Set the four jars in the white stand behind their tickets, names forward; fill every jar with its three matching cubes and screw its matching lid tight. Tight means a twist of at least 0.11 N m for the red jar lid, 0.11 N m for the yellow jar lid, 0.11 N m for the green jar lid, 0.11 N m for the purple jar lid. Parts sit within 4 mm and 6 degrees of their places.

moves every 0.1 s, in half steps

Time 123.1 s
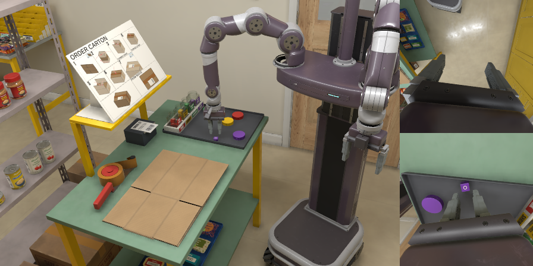C534 R499757639500600500401500517032e507631638 L611696488501600501571500430094e631585527

hold
R503508501
R502524499
R501532497
R502530499
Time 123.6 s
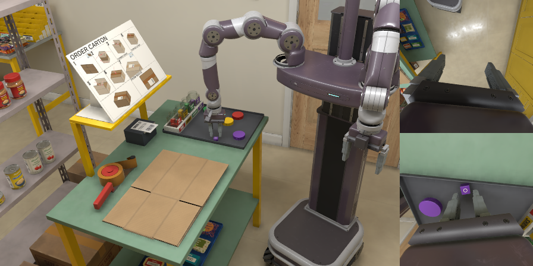C534 R499762638500600500401500517032e505636637 L611696488500600501571500430094e631586528

R504520500500500500468
R503508501
hold
hold
R501486502
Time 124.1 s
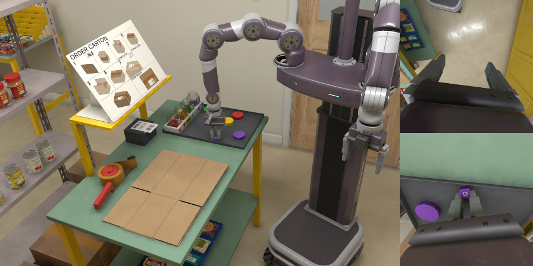C534 R499765638500600500401500517020e505639638 L611696488501600501571500430094e631586528

R499464503
R495454517500506500500
R487456541500512500500
R477462566499510498500
R469466584500500500500
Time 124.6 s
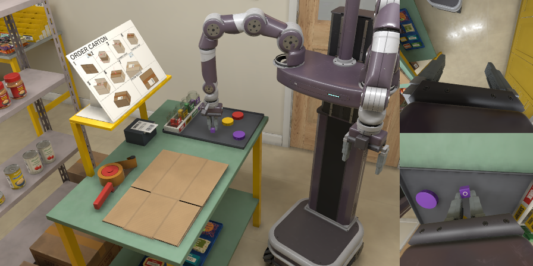C534 R497756645500600500402500522020e507629645 L611696488501600501571500430094e631586528

R464468594500478500500
R463468597500448500500
R467470589500424500500
R473474578500408500500
R476478568500400500500
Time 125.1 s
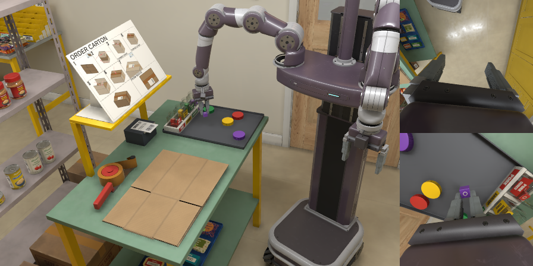C534 R487747671500600499405500469020e511625662 L611696489501600501571500430094e631586527

R477478564501398502500
R477478564501396502500
R479478563500398500500
R479478563500398500500
R478478561501398502500
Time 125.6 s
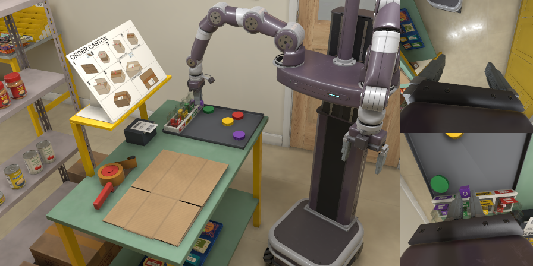C534 R481742687500600499464499407020e514627670 L611696489501600501571500430094e631586528

R478480561501398502500
R477482564500398500500
R478486561500398500500
R478490561501400502500
R482494556501410502500
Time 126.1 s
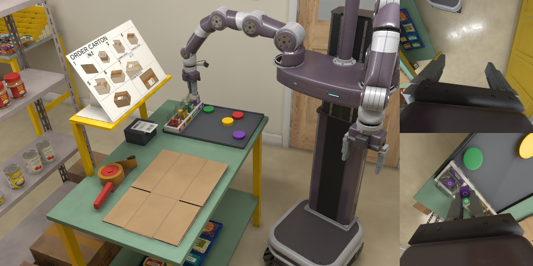C534 R474737707501600499564499424020e516634677 L611696489501600501571500430094e631586528

R485500546501426502500
R490510531501448502500
R495520517501472502500
R500520504501488502500
R500510500
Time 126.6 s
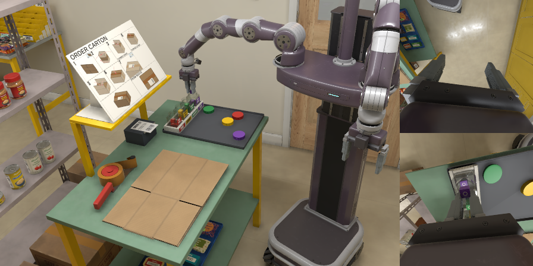C534 R471741714500600500590500457020e517645680 L611696489501600501571500430094e631586527

hold
hold
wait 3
R504498500
R506498500500500500510
R504496500500500500509
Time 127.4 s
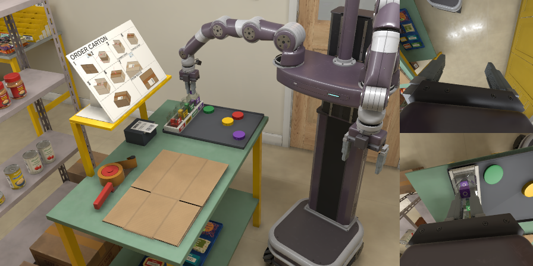C534 R471741714500600500590500457020e517645680 L611696489501600501571500430094e631586527

hold
hold
R504496499500502500540
R506488498501506502540
R511480496504516505531
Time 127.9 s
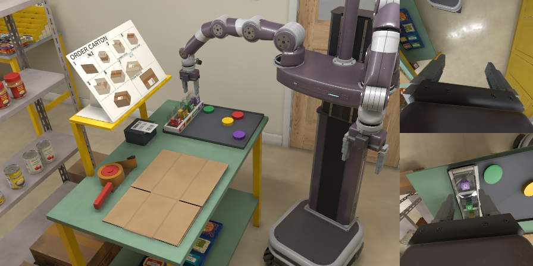C534 R471740714500600500589501455069e517643680 L611696489501600501571500430094e631586527

R522488490507534512500
R531500484509550520500
R540508481510560526500
R545512477510562533500
R557516475516546539500
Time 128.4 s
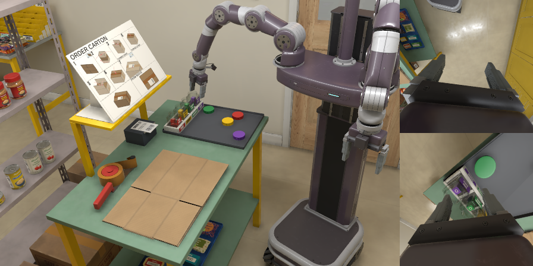C534 R480741710481597513557521421071e520627679 L611696489501600501571500430094e631586527

R565518469520532542500
R561514469512538545500
R550510475501552544500
R546510479495560538500
R542512482491562533500
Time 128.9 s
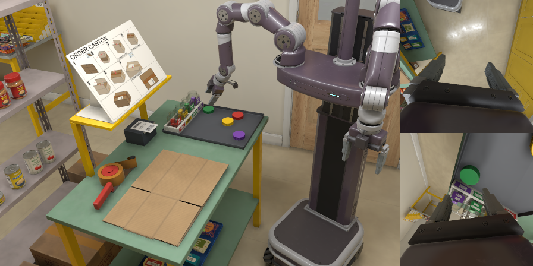C534 R495745702458583535504541409071e524629678 L611696489501600501571500430094e631586528

R544512481489562528500
R549512482487564522500
R549514482489564517500
R549514482490564514500
R551514481490564514500
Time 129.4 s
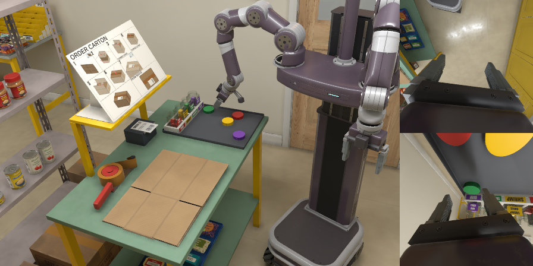C534 R508749697467580551443526422071e520635672 L611696489501600501571500430094e631586528

R553514481492566514500
R557514477493574515500
R563516475494582519500
R561516475497580520500
R556516477501574519500
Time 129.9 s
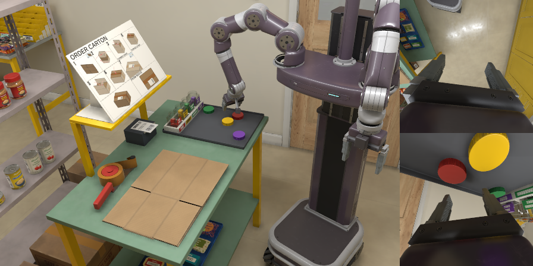C534 R522753692490580559405510471071e515641661 L611696489501600501571500430094e631586528

R542512482503556514500
R529506487503536508500
R516502492501518504500
hold
hold
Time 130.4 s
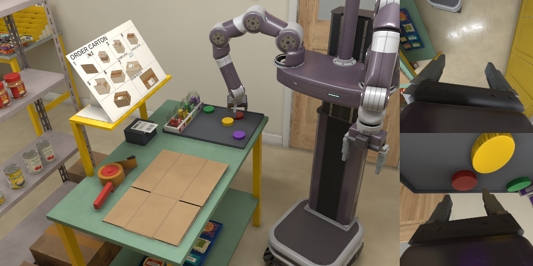C534 R530756688505578562400500509071e513644655 L611696488501600501571500430094e631586528

R501500502498500501500
hold
R502498499500500500500
hold
hold
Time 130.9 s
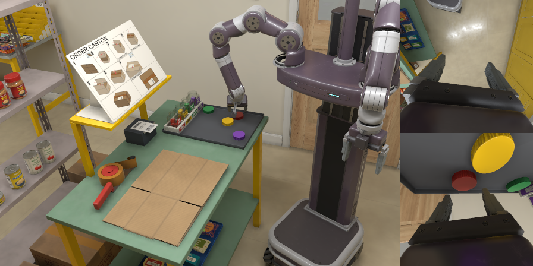C534 R530756688505579561400500509071e513644656 L611696489501600501571500430094e631586528

R502516499
R502534499
R502536499
R502528499500500500460
R502516499500500500460
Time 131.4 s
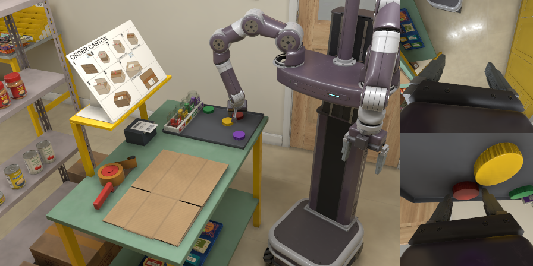C534 R530763688506579562400500509057e513651655 L611696489501600501571500430094e631586528

R502504499498500501460
R502504499498500501490
R502500499498500501490
R499480498498498501490
R490460497498494501500
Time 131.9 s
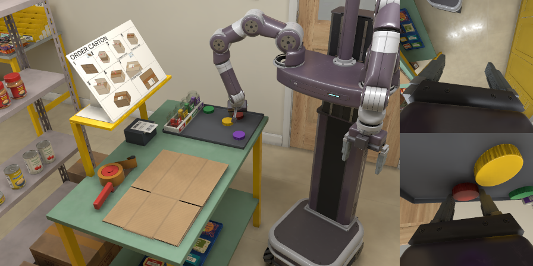C534 R530763687506579561400500509058e513649655 L611696489501600501571500430094e631586528

R466452494500484500500
R440456488500470500500
R415460484500458500500
R399462480500450500500
R391464476498448501500
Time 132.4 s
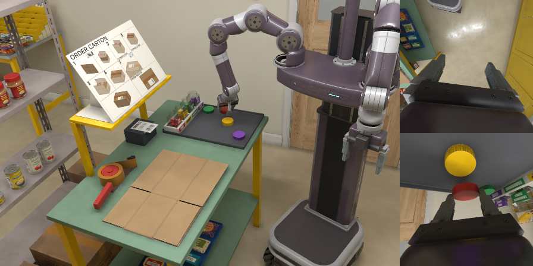C534 R511750684486579560403501477058e512637650 L611696488501600501571500430094e631586528

R391464476499448503500
R393464476499446503500
R392462474498446501500
R392462474498446501500
R394464473498446501500
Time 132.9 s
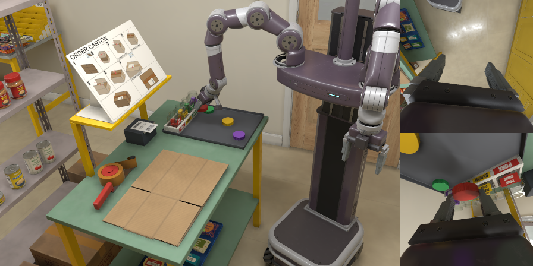C534 R481740676459579546426501433058e511627648 L611696488501600501571500430094e631586528

R399464474498448501500
R405468473499450503500
R414482476499454503500
R424498479498458501500
R436510483498462501500
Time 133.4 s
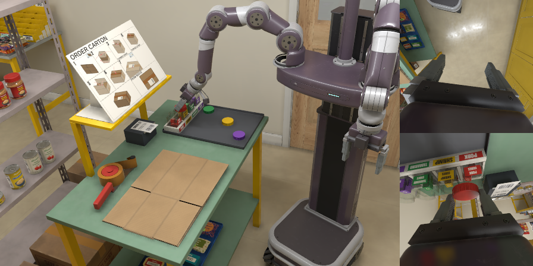C534 R455735669443579524463501407058e511625650 L611696488501600501571500430094e631586528

R450512486498462501500
R471508490498454501500
R489500493498444501500
R501498497496438501500
R506498498496436501500
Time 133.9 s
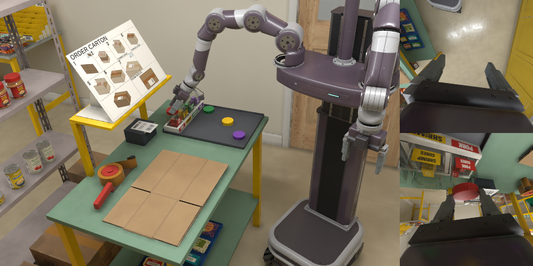C534 R447737667439579495509501400058e511629659 L611696489500600501571500430094e631586528

R508500497497436499500
R508500497497436499500
R506500498498436501500
R508500499498436501500
R509500501499436498500
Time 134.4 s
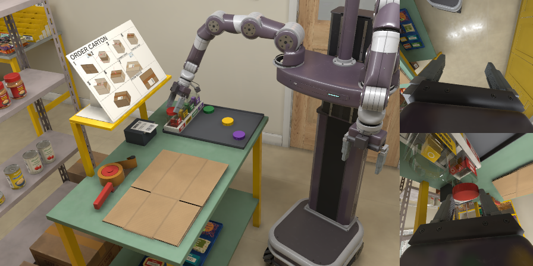C534 R447737666453579460565500424058e511637670 L611696489501600501571500430094e631586527

R509498501500440500500
R506498500498450501500
R504500500498466501500
R504500500500482500500
hold
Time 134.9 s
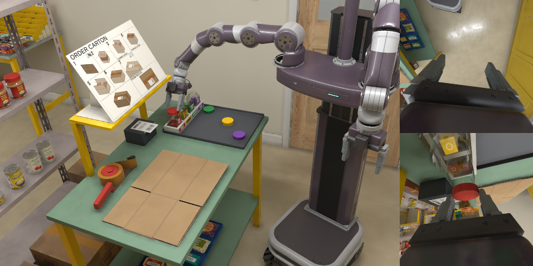C534 R448737666472579445589500455057e512649672 L611696489501600501571500430094e631586527

hold
hold
hold
R502496499513500495500
R501496497524500489500
